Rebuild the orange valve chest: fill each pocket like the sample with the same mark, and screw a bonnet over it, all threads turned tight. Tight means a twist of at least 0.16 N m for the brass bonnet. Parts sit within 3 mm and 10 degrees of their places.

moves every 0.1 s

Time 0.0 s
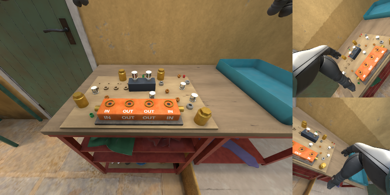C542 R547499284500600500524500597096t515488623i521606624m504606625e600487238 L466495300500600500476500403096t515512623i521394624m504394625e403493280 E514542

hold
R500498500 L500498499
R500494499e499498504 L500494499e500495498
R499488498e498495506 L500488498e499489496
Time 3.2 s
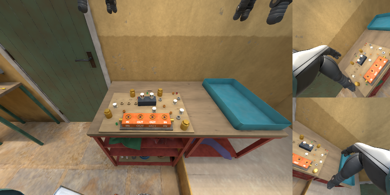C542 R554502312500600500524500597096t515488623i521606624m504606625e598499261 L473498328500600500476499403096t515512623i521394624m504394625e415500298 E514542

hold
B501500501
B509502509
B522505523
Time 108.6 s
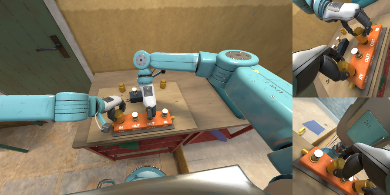C552 R506601310502600500509500400038t515520624i523573625m506573626e563544311 L468601305499600500461500408038t516480624i524428625m506427625e386546271 E492551

R500511500t501515497i500493499e498503500 L500511500t500485497
R500507499e498501500 L500507500
R500504499e499501500 L500504500
R500502500500503500500t501513497m500493498e502502500 L500503500500504500500t501486497i499507499m500506498
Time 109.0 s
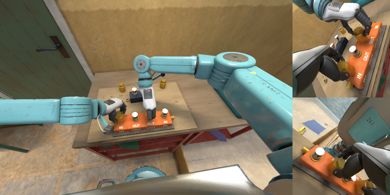C552 R505604310502600500509500400038t515520624i524573625m506573626e563546311 L468605305499600500460500408038t515481624i524429625m506427625e386549271 E492551

R500501500500521500500t500511498i499495499m500495499e517502499 L500502500500522501500t501487498i499506499e490490491
R500501500500540500500t500509499i499496499m500496499 L499502499500540501500t500488498i499505499m500505499
R500500500500545500500e540502494 L499501499500545500500e489474491
R500501500500541500500t501509499 L499501500499542499500
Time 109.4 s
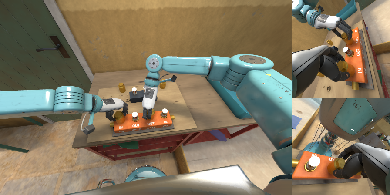C552 R505604310502600499458500409039t514519625i524573625m506573626e574547310 L468605305498600501420499441038t515481624i524428625m506427625e382542267 E492551

R500501501500538500500t502510498e534497492 L499501501499539499500
R500500501499538501500 L499501501500537500500
R500500501500538501500t501511498 L500501501500537500500
R500501500500538500500t501512498i499494499m500495499e530493489 L500501501500539500500e512505514
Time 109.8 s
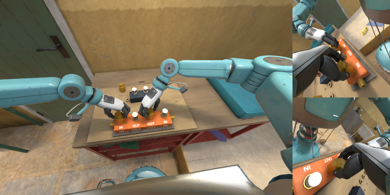C552 R505605310501600499417500445039t515519624i524573625m506573626e588546306 L468605305499600501400499491038t516481624i524428625m507427625e384538270 E492551

R500501500500540500500t501514498m500494499 L500501501500541500500
R500501501500541500500e520480491 L500501501500542500500
R501501501500541500500i499494499m500494498 L500501501500541500500
R501501500499539501500t502513498e512491493 L500501501500539500500
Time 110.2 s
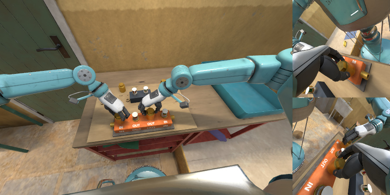C552 R506605310500600499400500500039t515520624i524573625m507573626e597538302 L468605305500600502412500548038t517481624i524428625m507427625e391542277 E492551

R500501499499537501500e511514493 L501501501499538500500
R500501499499540500500t502511498i499495499m500494499e507536493 L501501501499541500500
R500501500500546500500e499544495 L501501501500547500500t498487498i499507499
R500501501500552500500m500494499 L501501501501552501500
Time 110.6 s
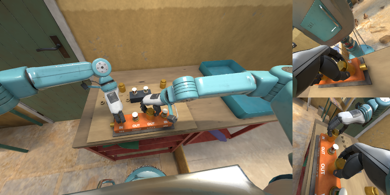C552 R506605310499600498418500557039t514520624i523573625m507574626e600549300 L468605305501600501457500590038t517480624i524427625m507427625e404543286 E492551

R500501501500555500500 L501501501500554501500e542497520
R500502500500556500500t502506499i500497499m500496499 L501502500500555501500t498493499i500504499m500503499
R500502500500556500500t500501500i500499500m500499500 L501502500500556500500t500499500i500501500m500501500e536495513
R500501500500536500500t500499500i500501500m500501500 L501502500500535500500t500501500i500499500m500499500
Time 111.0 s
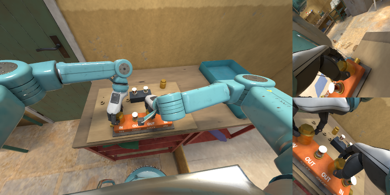C552 R505605310497600500481500598040t514519624i524574625m507574626e585560304 L468605305502600500531500595040t518481625i524426625m507426625e419542292 E492551

R500501500500494499500t500499500i500502500m500502500 L501501500500493501500t500502500i500499500m500499500
R500502500500459499500t500498500i500503500m500502500e538482490 L500501500500459501500t499502500i500498500m500498500e477504492
R501501500500446499500t500498500i500503500m500503500 L500501500500445500500t500503500i500498500m500497500
R501500500500445500500t500497500i500503500m500504500 L500500500500444500500t500503500i499496500m500497500e460502483
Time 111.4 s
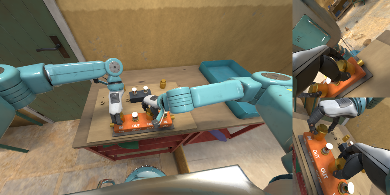C552 R506605310499600498433500575046t514517624i524577625m507577626e594556302 L468605305501600501475499597045t517484625i524424626m507423625e413543290 E492551

R500500500500448500500e526474491 L499500500500448500500m500497500
R500499501500452500500t501498500 L499499500500452500500t499501500
R500498502500455501500t501499500 L500499500500455499500
R500499502500458501500m500500499 L500500499500457499500t498500500
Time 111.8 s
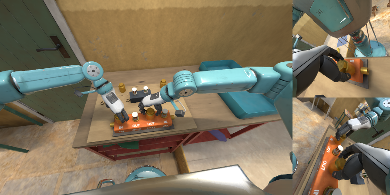C552 R506605310500600498401500515050t515515624i524578625m507580626e601546300 L468605305500600501419499559049t516485625i524421625m507421625e397543281 E492551

R499499502500458500500 L500501500499457499500e472493478
R499500501500456500500 L500500500499455500500
R499499500499454501500 L500500500500454500500e479481480
R500499499499457501500i500501500 L500500500501458500500
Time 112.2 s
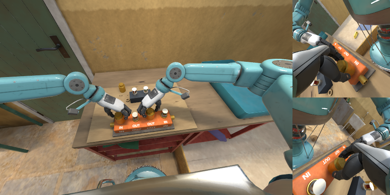C552 R506605310501600498411500454050t515515624i524578625m507579625e594547303 L468606305499600501400499498049t515485625i524421625m507421625e387538272 E492551

R499500499500462500500 L500499500500463499500
R500501499500465500500 L501499499499465499500
R500500500500465500500 L501500499499464499500e492513491
R500500500501463500500 L501500499500462500500e492534491
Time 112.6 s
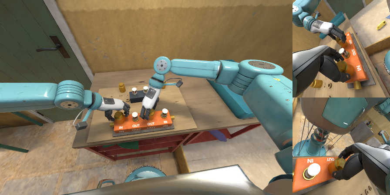C552 R506605310501600498446499416050t515515624i524579625m507579625e582550308 L468605304499600500414499448049t515485625i524421625m507421625e383536268 E492551

R499500500501460500500t500502500i500499500m500499500 L499501501501459500500t500498500i500502500m500502500e498540495
R499500500500455500500t500505500i500495500m500495500 L499500502501453500500t500495500i500505500m500505500
R500500500500449500500 L500499502501447500500t500495500
R500501500501445500500t500505500i500496500m500496500e456493503 L501499502501443500500t500495500i500505500m500505500
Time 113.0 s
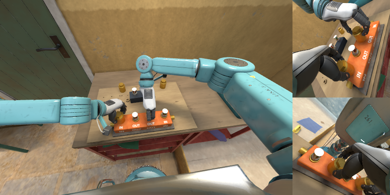C552 R506605310501600499512499401042t515518624i524575625m507575625e565550311 L468605305499600499468499405041t515481625i524425626m507425625e386550270 E492551

R500500500501447499500t500501500i500501500m500501500e460484502 L501500501501445500500t500498499i500501499m500501499
R500500500501481499500t500506499i500499500m500499500e485485501 L501500500501479500500t501492498i500502499m500503499
R501500500501524500500t501511498i500495499m500496499 L500500500500523501500t502486497i499504499m499505498
R501500500500549500500t501514497i499494499m500494498 L499500500500549501500i499505500
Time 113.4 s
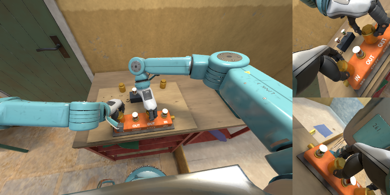C552 R506605310502600501519500402039t514520624i524574625m507574625e559546311 L468606305499600500477499403039t516479624i523426625m506426625e392553275 E492551

R501501500500555500500 L500500500500556500500t500486498i499507500m500507499e466476471
R500500500500552500500t503514497i499493499m499494499 L500500500500553500500i500507499e479472482
R500500499499547500500 L500500501500547500500t499487498
R501500499499543501500 L500500501499542499500m500507498
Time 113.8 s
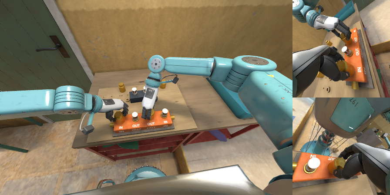C552 R505605310502600499450500413038t514520624i524573625m506573625e576547309 L468605304498600500418499443038t516480624i524427625m506427625e382543266 E492551

R501500500500541501500m500495499e538497489 L500500501499540499500i499505499m500506498
R500500500500540500500 L500500501500539500500
R500500499500540500500 L500500502501539500500t499488497e511497513
R500500499500542501500 L500500502500542500500m500505499
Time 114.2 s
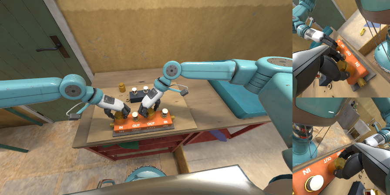C552 R506605310501600498410501456038t514520624i524573625m506573625e591546305 L468605305499600501400499496038t516480624i523427625m506427625e384539270 E492551

R501500500500544501500 L500500501500544500500t499487497i500505499
R501500499500543500500 L501500501500544499500t498486497e523510521
R500500499500541500500e514497492 L501500501500542500500m500506498
R500501498500540501500e511519491 L501500501500542500500
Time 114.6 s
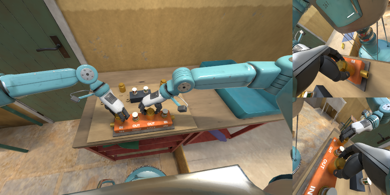C552 R506605310500600498401501515038t514520624i524573625m506573625e599542301 L468606305501600501416500555038t517480624i524427625m507427625e393543278 E492551

R500501498500545501500e505540491 L501500501500546501500
R500500499500551500500e494542496 L501500500501551501500
R500500500500555501500 L501500500501554500500
R499500500501556501500t504512498i499494499 L501500500500556500500t498488498m500505499e543498520
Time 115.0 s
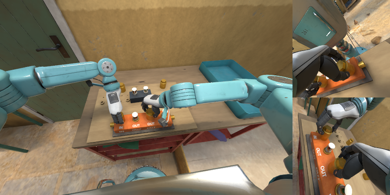C552 R506605310498600498436500577038t514521624i524574625m506573625e598557299 L468605305502600500475500597038t517480624i524427625m507427625e408544287 E492551

R499500500501557500500t501505500i500498500m500498500 L501500500500556501500t499495500i500502500m500502500
R499500500501555500500t499500500i500501500m500501500e444520514 L502500500501555501500t500501500i500499500m500499500
R499500500501538500500t499499500m500502500 L501500500501539501500t500501500i500499500
R500500500501517500500t500499500i500502500m500502500e480503505 Lt499502500i500498500m500498500
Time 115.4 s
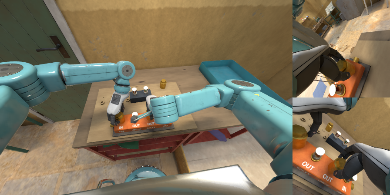C552 R506605310497600500495500600042t512518624i524575625m506575625e579565304 L468606305502600500537500593042t517482624i524425625m507425625e421543293 E492551

R500500500t501498500i500503500m500502500 L500500501500504501500t499502500i500498500m500497500
Rt501498500i500503500m500503500 L500500501500501501500t499503500i500497500m500497500
Lt500502500
R500500500500492499500t501498500 L500500499500491501500e497497499
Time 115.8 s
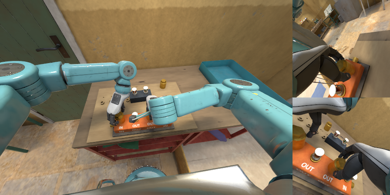C552 R505605310497600500495499600047t513516624i524578625m506578625e578565305 L468605305501600500538500593047t516484624i524422625m507422625e422543293 E492551

R500500500500471499500i500501500m500501500 L500500499500470500500t499501500m500499500
R500500500500453500500t501499500 L499500500501452500500
R500500500500445500500t501499500e552476486 L499500500500444500500i499499500e462504485
R500500500499445500500 L500500500500445500500
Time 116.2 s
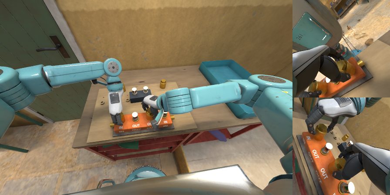C552 R506606310499600499435500576049t514515624i524578625m506578625e593558301 L468606305500600501471499596048t516485624i524422625m507422625e411544289 E492551

R501499500499448501500 L500500500500448499500
R500499500499451501500t501500500e516474496 L500500500500451499500e462499478
R500499501500455501500 L499500500499454499500
R500499502500458501500 L499500500500457500500
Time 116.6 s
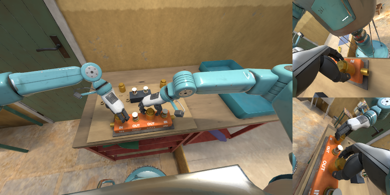C552 R506606310500600498402501517049t515515624i524578625m506579625e601548299 L468606305500600501416500554048t516485624i523421625m507422625e396544280 E492551

R500500501500459501500 L500500500500458500500e473493478
R499500500500457501500 L500499500500457500500
R499499500500455501500 L500500500500455500500e480481481
R499499499499457500500 L500500500500457499500
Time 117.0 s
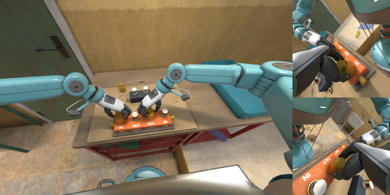C552 R506605310501600498410500457049t515515624i524578625m506579625e594548303 L468606305498600501400498494049t516485624i523421625m507422625e386539272 E492551

R500500499500462500500 L500500500500462499500
R500500500500464500500 L501500499500464499500e492501491
R500500500500463500500 L501500499500463499500e494523491
R499500500500459500500 L500500500500458500500e495539492
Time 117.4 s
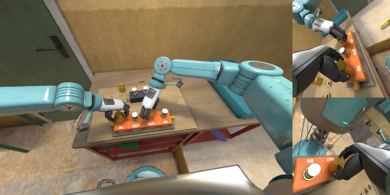C552 R506605310501600498446499416049t515515624i524578625m506579625e582551307 L468606304499600500418499443049t516485624i523421625m507422625e382539267 E492551

R499500500501456500500t500503500i500498500m500498500 L499500502500454500500t499497500i500503500m500503500
R500500500501451500500t500505500i500495500m500495500e456495508 L500499502501449500500t499495500i500505500m500505500
R500500500501447500500 L501499502501445500500t500495500
R500500500501445499500t500504500i500496500m500495500e456492503 L501499501501443500500t500499500i500501500m500501500
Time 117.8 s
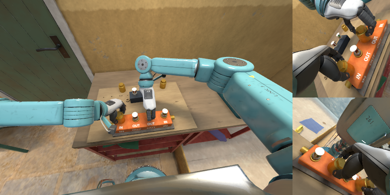C552 R505605310501600500516500401041t515518624i524574625m506574625e564549311 L468606305499600499479499402041t515482624i524425625m507425625e388552272 E492551

R500501500500452499500i499500500m501500500e463485502 L500500501501450500500t501496500i500501500m500501500
R500500500500489499500t500508499i500498500m500498499 L500500500501488500500t501491499i500503500m499504499
R500500500501530500500t500514497i500495499m500496498e521496501 L500501500500529501500t501486497i500506499m499506498
R501501500501552500500i500494499 L500501500500551501500
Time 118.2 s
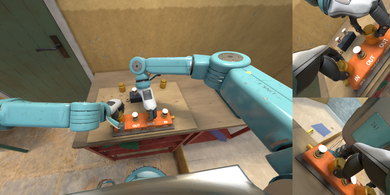C552 R506605310502600501514500401039t515520624i524574625m506574625e560546311 L468605305499600500479500402038t516480624i524427625m506426625e392555275 E492551

R501500500500555500500t501514498i499493499m500493499 L500500500500556500500t500485497i499507499m500508498
R500500500499552500500t502514498i499493499 L500500500499553500500e477476479
R500500500499548501500t503514498 L500500500499549500500e488472491
R501500500500544501500 L500500501500545499500
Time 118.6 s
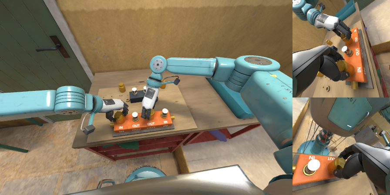C552 R505605310502600499444500417038t515520624i524573625m506573625e578547309 L468605304498600500418499442038t516480624i523427625m506427625e382545266 E492551

R501500500500541500500 L500500501500541499500
R500500499500540500500 L500500501500540500500
R500500499500541500500 L500500501500542500500e512497514
R501501500500543500500 L500500501500544500500t498486497m500506499
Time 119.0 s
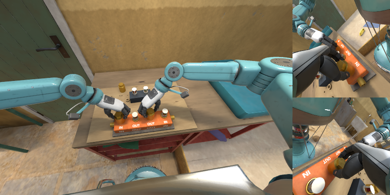C552 R506605310501600498407501463038t515520624i524573625m506573625e592546304 L468606305499600501400499498038t516480624i523427625m506427625e384541269 E492551

R501501500500544500500t503513497i499495499m500495498 L501500501500544500500
R501501499500542501500t503512498 L501500501500543500500e523509522
R500501498500540501500e513508491 L501500501500542500500
R500501498500542500500t503514498i499494499e508532491 L501500501500543500500
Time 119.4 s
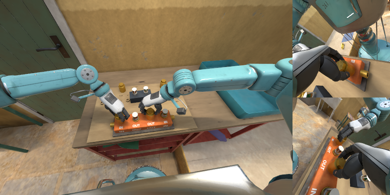C552 R506606310500600498403500523039t514520624i524573625m506573625e600544300 L468606305500600501417500556038t516480624i524427625m506427625e393544278 E492551

R500501499500547500500m500494499e499545492 L501500501500548500500t497487498i500506499
R500501500500552500500t504514497 L501500500500553500500m501506499
R500500500500556500500 L501500500501556501500t497488498i499505499e544498524
R499500500501557500500t503508499i500496500m500496499 L501500500501556501500t498492498i499503499m500503499
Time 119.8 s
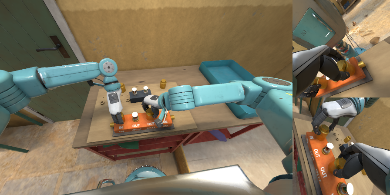C552 R506606310498600498445501583039t515520624i524574625m506573625e596559300 L468606305502600501478500598038t516480625i524427625m507427626e408545288 E492551

R499500500501557500500t500501500i500499500m500499500 L501500500501557501500t500498500i500501500m499501500e541495517
R499500500501540500500t499499500i500501500m500501500e459512511 L501500500500540501500t500501500i500499500m499499500e530487511
R499500500501498499500t500499500i500502500m500502500 L501500500500498501500t500501500i500498500m500498500e503488502
R500501501500462499500t500498500i500502500m500502500 L500500500500461501500t499502500i500498500m500497500
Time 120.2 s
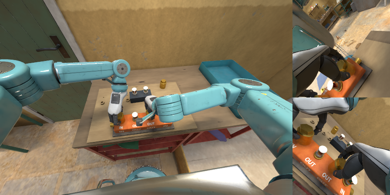C552 R505606310498600499469500595042t514518624i524575625m506576625e584564303 L468606305501600500505500600042t516482625i524425625m506425626e418541292 E492551

R501501501500447499500t500498500i500503500m500503500e548476487 L500500500500445501500t500502500i500498500m500497500
R501499500500445500500t500497500m500503500 L499500500500444500500t500504500i500497500m500497500
R501499500500448500500t500497500i500502500 L499500500500447500500t500503500
R500500501500451500500t501498500 L499500500500450500500
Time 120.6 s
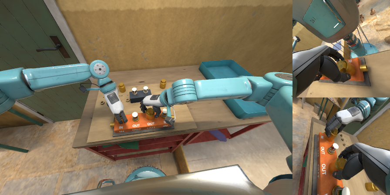C552 R506606310500600498412501548048t514515624i524578625m506579625e600554299 L468606305500600501432499573049t516485625i524422625m506422626e402543284 E492551

R500500502500453501500i500501500 L500500500500453500500t499500500
R500499502500456501500 L500500500500455499500e469493476
R500499501500458501500 L500500500500457499500
R499499501500458500500 L500500500500458500500
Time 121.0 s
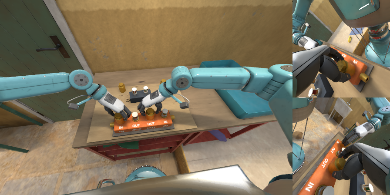C552 R506606310500600498401500486049t515515624i524578625m506579625e599549300 L468606305499600501401499517049t515485625i524422625m506422626e389541274 E492551

R499500500500458500500 L500500500500458500500
R499500499500460501500 L500500500500459499500e488481487
R500500499500463501500 L500500499500462499500e492494490
R500500500500465500500 L501500499499465499500e492514490
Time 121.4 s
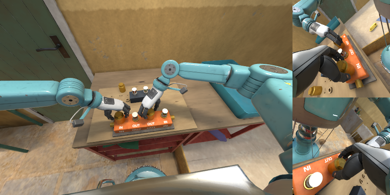C552 R506605310501600498424499435049t515515624i524578625m506579625e589552305 L468606305499600501408499461049t515485625i524422625m506422626e383536269 E492551

R500500500501463499500 L501500500499462500500e493533491
R499500500501457500500 L499500501500455500500e500539496
R500500500500452500500t501504500i500496500m500496500 L499500502501450500500t500496500i500504500m500504500
R500500500500449500500t501505500i500495500m500495500e453494509 L500499502501446500500t500495500i500505500m500505500
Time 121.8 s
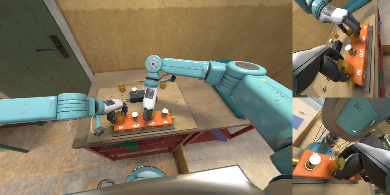C552 R506605310502600499478499403045t515516624i524576625m506577625e574552309 L468606304499600499450499413045t515484625i524424625m506424626e383549267 E492551

R500500500501447499500t500505500i500495500m500495500 L501499502501444500500t500495500i500505500m500505500
R500500500501445500500t500501500i500499500m500499500e456488503 L501499501501443500500t500499500i499500500m500501500
R500501500500458500500t500504499i500499499m500499499e468485502 L500500500501456500500t501495499i499501500m500502499
R500501500500498499500t500510498i499496499m500497498 L500500500501497501500t501489498i499504499m500505498
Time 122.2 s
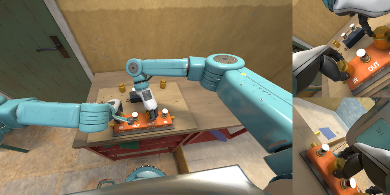C552 R505606310502600500540499408041t516519624i524574625m506574625e557547311 L468606305500600500514500401040t515481624i523426625m506426625e398558278 E492551

R500500500501536499500t501514497i499493499m500494498 L500501500500535501500t501486497i500506499m500507498
R500500500501553500500t501513498 L500500500500553501500
R500500500500554500500t501513498i499493499m500493499 L500500500500555501500t500486497i500507499m500507498e464476471
R500500500500551501500 L500500500500552500500i499507499
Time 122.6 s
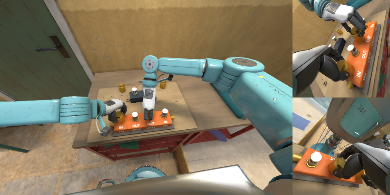C552 R505606310503600499469500405039t515520624i524573625m506573625e571549310 L468606305498600500446499416038t516480624i524427625m506427625e385551269 E492551

R500500500500548501500t502514498 L500500500499549499500e487473489
R500500500499544500500 L500500500499545499500
R500500500499541500500e535495489 L500500501500541499500
R500500500500540500500 L500500501500540500500
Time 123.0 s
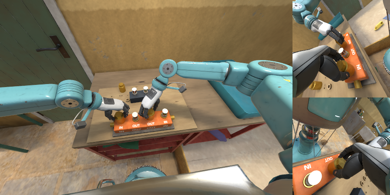C552 R506606310502600498418500442039t515520624i524573625m507573625e587549306 L468606305499600500406499465038t516480624i524427625m506427625e382542267 E492551

R501500500500541500500 L500500501501541500500
R501501500500542500500 L500500501500543500500
R501501500500542500500 L501500501500543500500
R500501499500541500500 L501500500500542500500
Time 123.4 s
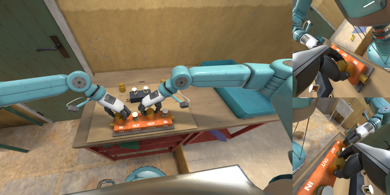C552 R506606310500600498400500499038t515520624i524573625m506573625e598545301 L468606305500600501403500524038t517480624i524427625m506427625e387544273 E492551

R500501499500541500500e511516491 L501500500500542500500
R500501499500545500500e505540489 L501500500500546500500
R500501500500551500500e494545493 L501500500500552500500
R500501500500555501500t504512498m500495499 L501500500500556501500t497486498m500506499
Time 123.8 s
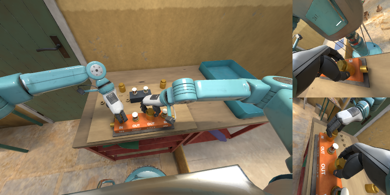C552 R506606310499600498421500561038t514520624i524573625m506573625e600557298 L468606305501600501441500580038t517480624i524427625m506427625e399547282 E492551

R500501500500557501500t504511498i500495499 L501500500500557501500t498487498i499506499
R500500500500557500500t502505500i500498500m500498500 L501500500500556501500t499494499i500503499m500503499e543497521
R500500500500556499500t499500500i499500500m500501500e444522514 L501500500500555501500t500500499i500499500m500500499e540491517
R500500500501540499500t499499500i500501500e456511511 L501500500500540501500t500501500m500499500
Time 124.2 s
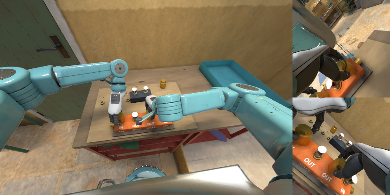C552 R505606310496600499488500599041t513519625i524574625m506574625e583568302 L468606305502600500514500599040t518481624i524426625m506426625e416545291 E492551

R500500500501518499500t500499500i500502500m500502500 L500500500500519501500t499502500i500499500m500498500
Rt501498500i500502500m500502500 Lt499502500i500498500m500497500
R500500500500501499500t501496500i500504500m500504500 Lt500503500i500497500m500497500
Ri500502500m500503500 Lt500502500
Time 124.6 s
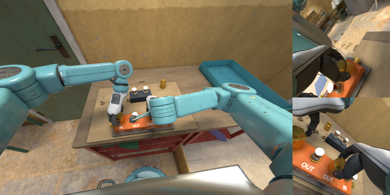C552 R506605310497600500496499600047t514516625i524577625m506578625e578568303 L468606305501600500523500597046t517484624i524423625m506423625e419545292 E492551

Ri500502500 Lt499502500i500498500m500498500
R500501500500493500500t501499500 L500500500500494500500e497497499
R500501500500473500500t501500500 L500500500501473500500
R500500501500454499500 L500500500501454500500t499500500
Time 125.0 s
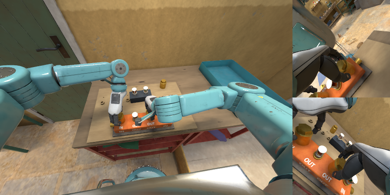C552 R505606310498600500472500596049t514515625i524578625m506579625e583567302 L468606305501600501498499600048t516485624i524422625m506422625e417545291 E492551

R500500500500446499500e550474488 L500500500500446500500e460503484
R500500500500445500500 L500500500499445500500
R501500500499447501500 L500500500500447499500e459499477
R501500500499450501500e518472497 L499500500500450499500
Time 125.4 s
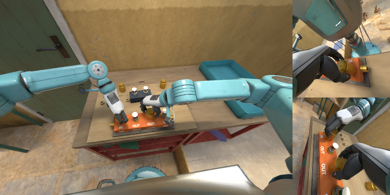C552 R506606310500600498412501548049t514515624i524578625m506579625e599556298 L468606305500600501428499569048t516485624i524422625m506422625e400545283 E492551

R500499501499453501500 L499499500500453499500
R500498502500454501500 L500500500500455499500
R499499501500456501500 L500500500500456500500
R499499501500458501500 L500500500500458500500e481483482
